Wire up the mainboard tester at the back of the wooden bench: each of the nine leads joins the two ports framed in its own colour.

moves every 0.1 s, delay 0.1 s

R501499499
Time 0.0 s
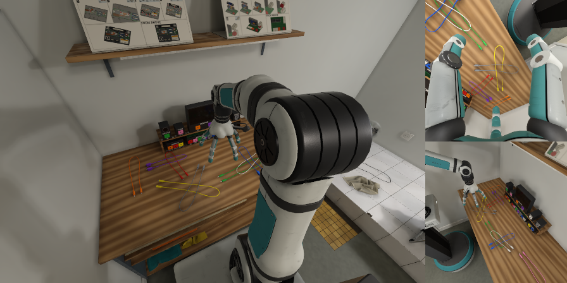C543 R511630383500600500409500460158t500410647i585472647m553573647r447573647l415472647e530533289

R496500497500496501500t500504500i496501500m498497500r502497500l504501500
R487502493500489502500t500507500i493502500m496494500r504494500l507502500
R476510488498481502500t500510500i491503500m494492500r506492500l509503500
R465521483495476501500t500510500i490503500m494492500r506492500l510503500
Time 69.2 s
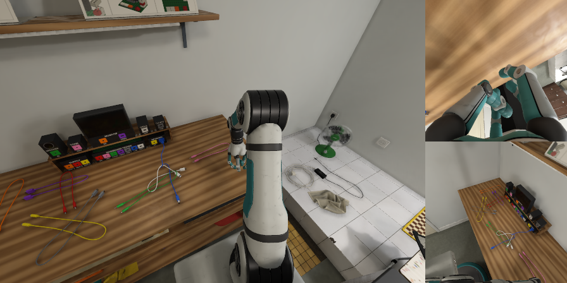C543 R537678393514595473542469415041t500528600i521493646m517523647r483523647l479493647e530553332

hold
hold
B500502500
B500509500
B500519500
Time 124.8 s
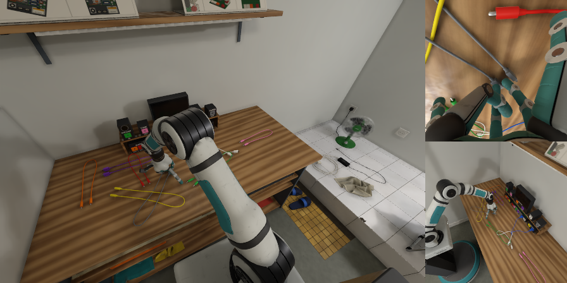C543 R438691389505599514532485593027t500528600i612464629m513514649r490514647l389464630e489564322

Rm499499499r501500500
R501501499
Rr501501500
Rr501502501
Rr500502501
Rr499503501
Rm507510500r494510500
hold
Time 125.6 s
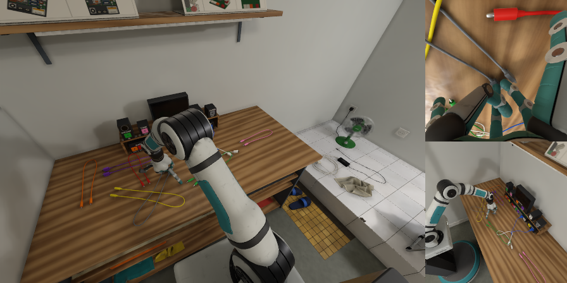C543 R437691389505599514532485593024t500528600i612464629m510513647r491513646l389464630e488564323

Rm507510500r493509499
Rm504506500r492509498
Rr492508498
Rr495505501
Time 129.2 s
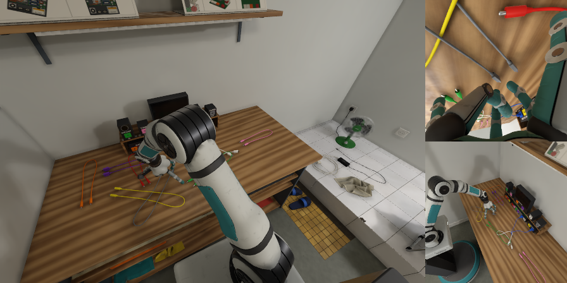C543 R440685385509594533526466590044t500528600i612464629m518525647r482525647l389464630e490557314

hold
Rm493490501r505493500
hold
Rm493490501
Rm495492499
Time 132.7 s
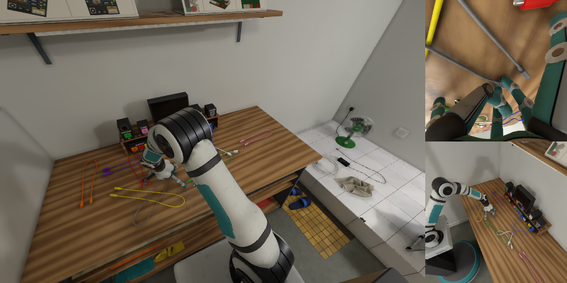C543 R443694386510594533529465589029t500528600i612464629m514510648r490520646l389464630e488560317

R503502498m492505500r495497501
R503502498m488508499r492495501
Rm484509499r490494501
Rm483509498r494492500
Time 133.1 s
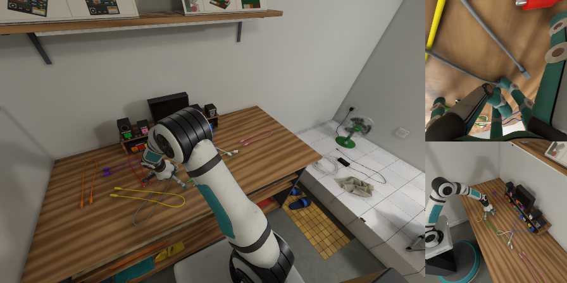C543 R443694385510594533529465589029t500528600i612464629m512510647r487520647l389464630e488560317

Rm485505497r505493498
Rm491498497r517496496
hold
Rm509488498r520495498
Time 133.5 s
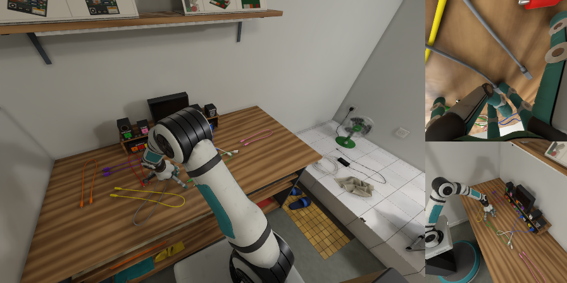C543 R444694385511594533528466589036t500528600i612464629m503519648r475516648l389464630e488560317

Rm510483495r524500499
Rm508481492r523501499
Rm503484491r525498495
Rm492493494r524491489
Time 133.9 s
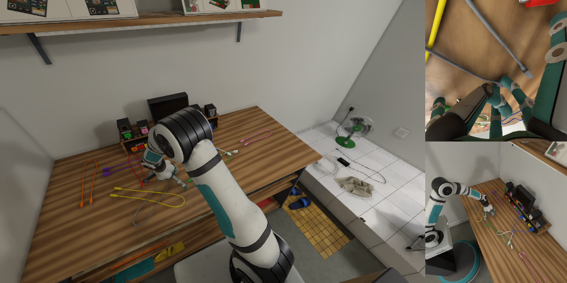C543 R444694385511594533529465589028t500528600i612464629m515508647r487516650l389464630e488560317

Rm483507500r518488488
Rm489514507r514488489
Rm494521510
Rm500531513r510485490
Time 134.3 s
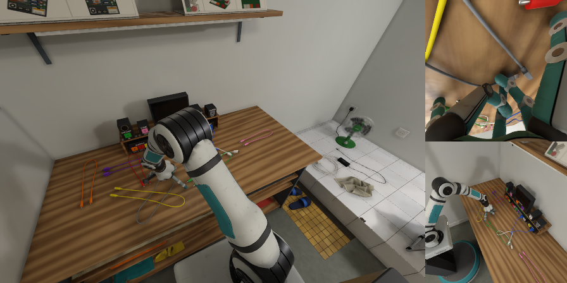C543 R444694385511594533529466589025t500528600i612464629m509493637r506521647l389464630e488560317

Rm500531512
Rm503525509
Rm504513506
Rm504508505
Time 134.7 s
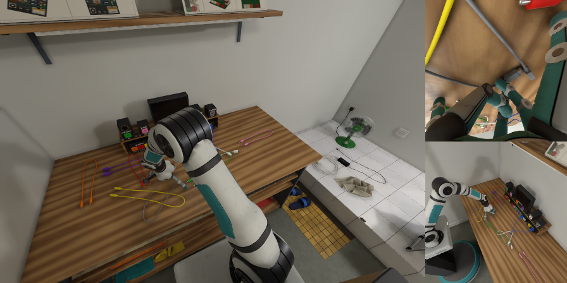C543 R444694385510594533529466589023t500528600i612464629m504505643r510522645l389464630e488560317

Rm504506504
Rm508512503r481501503
Rm506511502r478498503
Rm506512502r478499502
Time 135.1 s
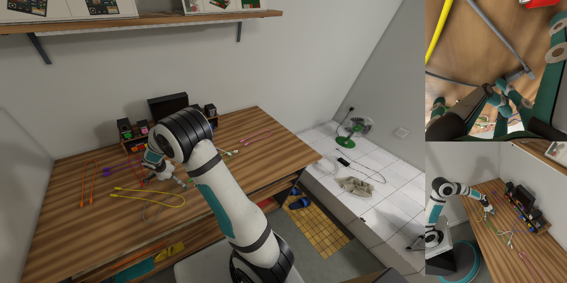C543 R444694385511594533529466589023t500528600i612464629m506504642r508521646l389464630e488560317

Rm508513502r485504500
Rm508513502r485503499
Rm509513502r490507498
Rm506509502r496504499
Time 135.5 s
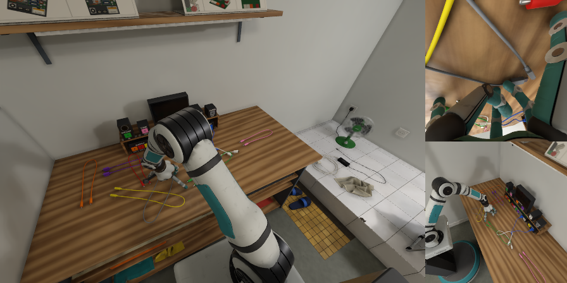C543 R444694385511594533529466589037t500528600i612464629m515520645r484522647l389464630e488560317

Rm502502501r502502500
hold
Rm499497500
Rm499498500
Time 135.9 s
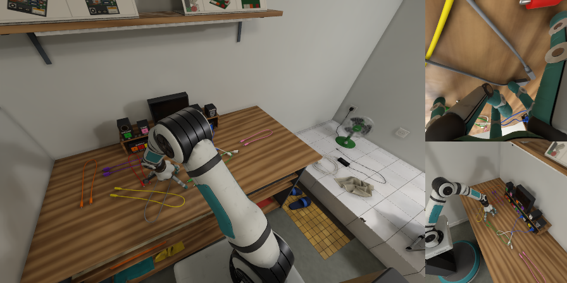C543 R444694385511594533529466589046t500528600i612464629m519527647r480525647l389464630e488560317

hold
hold
R501493500
R502485500
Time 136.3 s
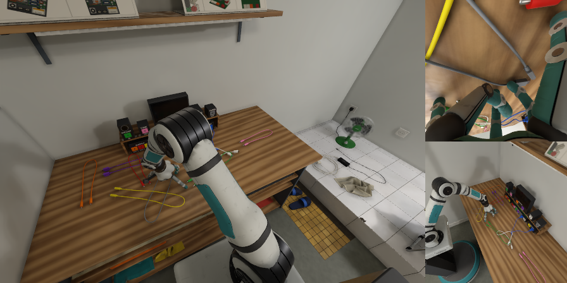C543 R444694385511594533529466589044t500528600i612464629m518525647r482525647l389464630e488560317

R505471500
R508462500
R507469500500501500500
R504485499
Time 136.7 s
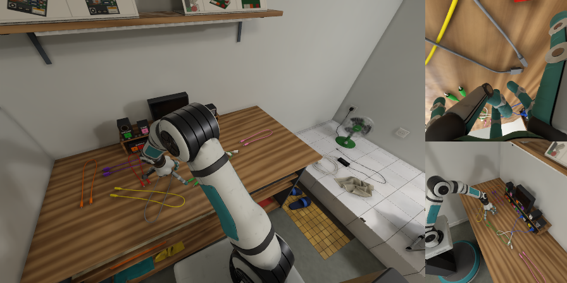C543 R445684385510594533529466589044t500528600i612464629m518525647r482525647l389464630e493554313

hold
R500498500
hold
hold
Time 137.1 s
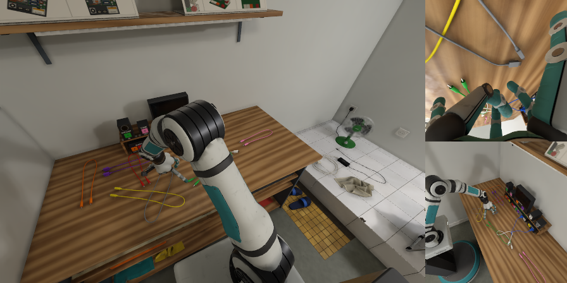C543 R446680385511594532529466589044t500528600i612464629m518525647r482525647l389464630e494553312

R497494499500495501500
R491489498500489501500
R481487496500483502500
R471489495500478502500
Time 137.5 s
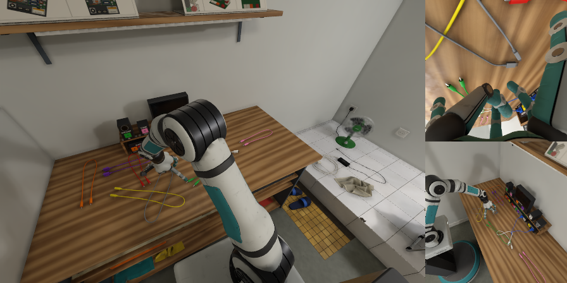C543 R444678385508594533523466591044t500528600i612464629m518525647r482525647l389464630e495552311

R464491494501475501500
R461495494501474501500
R460499494502474501500
R460502494502475501500
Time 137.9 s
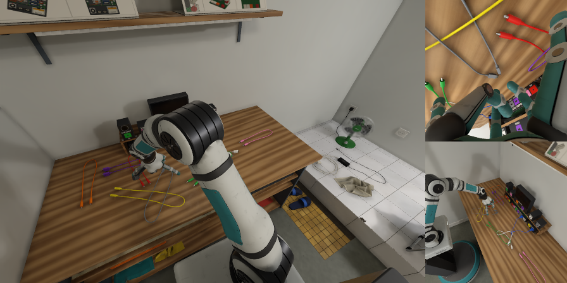C543 R428674383494594534490465593044t500528600i612464629m518525647r482525647l389464630e493552309

R463506494502476501500
R468509495502477500500
R479510496502482500500
R490510498501489500500
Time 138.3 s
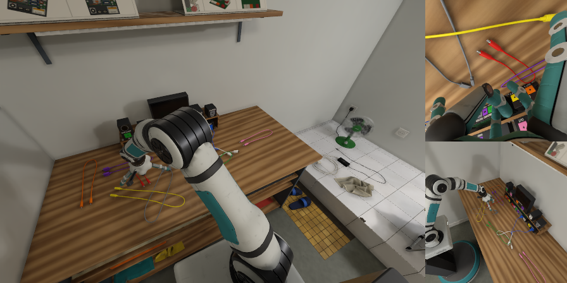C543 R412677380482593532458463583044t500528600i612464629m518525647r482525647l389464630e487556311

R497505499500495500500
R500501499500498500500
hold
hold
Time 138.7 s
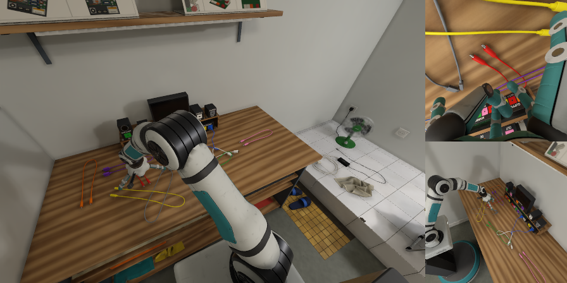C543 R408680380479593531449463577044t500528600i612464629m518525647r482525647l389464630e485558311

B500499500
B500491500
B500477500
B500462500
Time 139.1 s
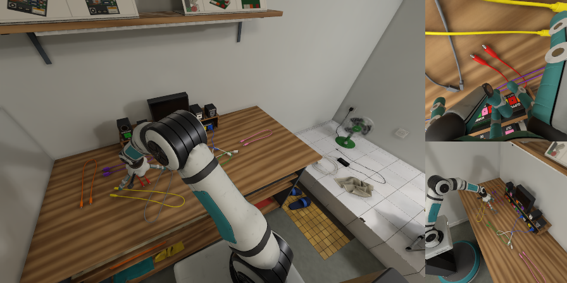C543 R409680380479593531449462577044t500528600i612464629m518525647r482525647l389464630e487558312

B501450500
B501444500
B501445501
B500451501
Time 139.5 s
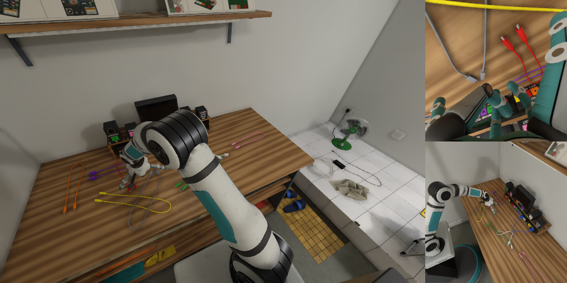C543 R409682382479593531450462578044t500528600i612464629m518525647r482525647l389464630e488560314

B500463500
B500478500
hold
hold
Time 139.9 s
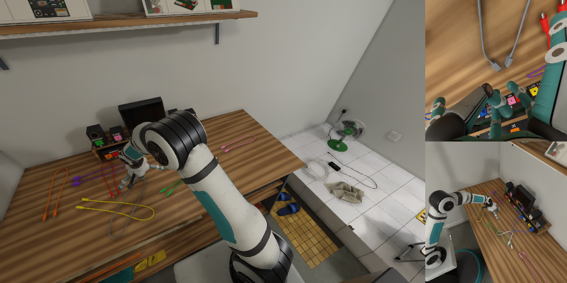C543 R401681379479593531450462578044t500528600i612464629m518525647r482525647l389464630e477559310

hold
hold
R503498501
hold
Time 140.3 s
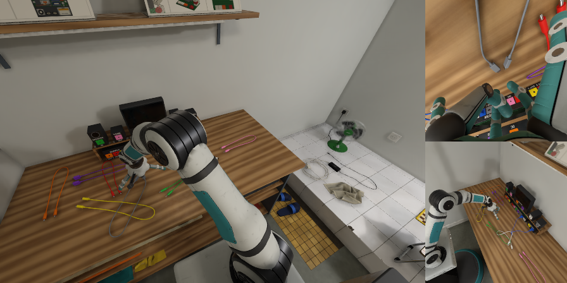C543 R402681379479593531450462578044t500528600i612464629m518525647r482525647l389464630e478559310

hold
hold
R502507498
R504516497
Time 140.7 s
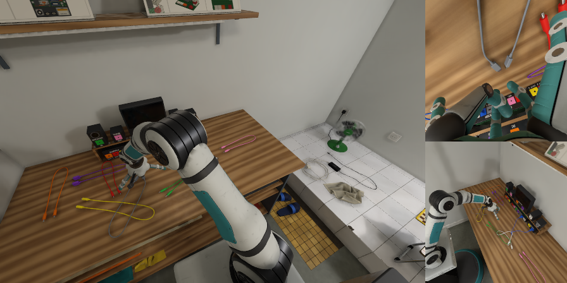C543 R402681379479593531450462578044t500528600i612464629m518525647r482525647l389464630e478559310

R504521496500499500500
R504520496
R503517497
R502515499
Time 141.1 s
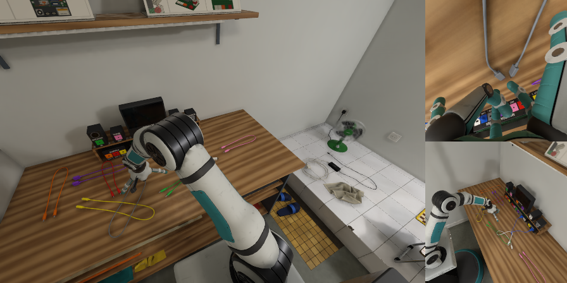C542 R407686384479593531449462577044t500528600i612464629m518525647r482525647l389464630e480559319

R502511500
R501507500
R501504499
R501502499
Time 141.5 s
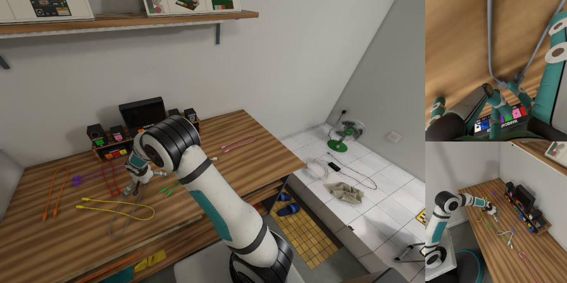C542 R408691384479593531449462577044t500528600i612464629m518525647r482525647l389464630e479561320

hold
hold
R501503500
R501504500
